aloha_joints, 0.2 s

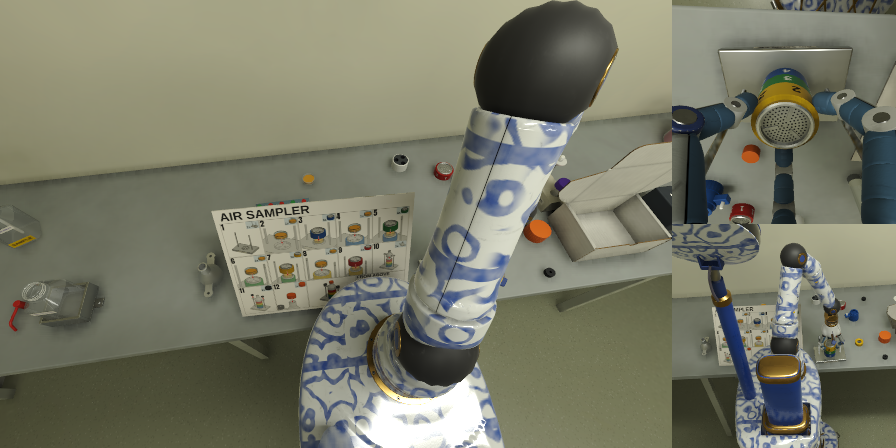R joints 9 25 -38 142 42 23 -148, 264 -195 87, 0 0 -100, 43 90 0, 53, tips 0 -33 146, 30 18 146, -30 17 146. Torso joints 574. Base. Head -6 60. Camera 6 144 781, 50 -5 -87, -10 -99 0
[0.158, 0.438, -0.656, 2.486, 0.733, 0.395, -2.585, 0.37, 0.000, -0.033, 0.146, 0.030, 0.018, 0.146, -0.030, 0.017, 0.146, 0.574, 0.000, 0.000, 0.000, -0.104, 1.049]

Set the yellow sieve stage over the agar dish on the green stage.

[0.144, 0.430, -0.669, 2.485, 0.717, 0.403, -2.571, 0.38, 0.000, -0.034, 0.146, 0.031, 0.017, 0.146, -0.031, 0.017, 0.146, 0.573, 0.000, 0.000, 0.000, -0.104, 1.049]
